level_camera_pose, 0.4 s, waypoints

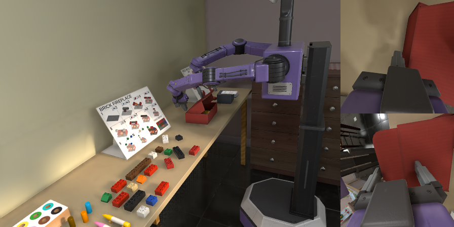R 205 449 1488, 29 85 -44, -80 47 38, 94. L 49 558 1534, 31 86 40, 90 -12 -43, 0. Base. Camera 624, -4 36 93, 99 10 0
R551612622529585456420547538094 L512639633531586540590488457000 B500500500

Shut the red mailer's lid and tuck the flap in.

R551613622529585456420547538093 L516640631
